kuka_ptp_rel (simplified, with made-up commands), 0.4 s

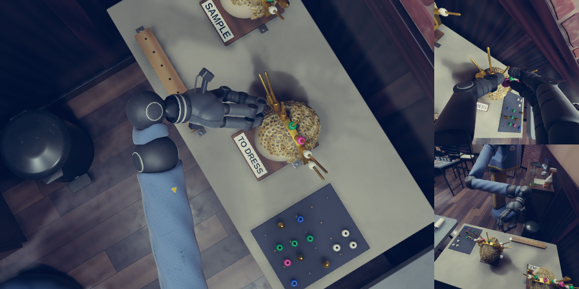R joints 25 57 -20 95 11 -102 116, 774 -828 331, 12 -83 -55, -61 -50 62, 8, tips 0 -16 176, 15 11 176, -15 18 178. Torso joints 786. Base. Camera 575 -757 1520, 9 1 -100, -2 -100 -1

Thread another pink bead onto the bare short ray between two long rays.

PTP_REL {A1 1.90, A2 -0.99, A3 1.51, A4 -6.06, A5 -0.51, A6 4.46, A7 -2.64}
GRIP(0.0)
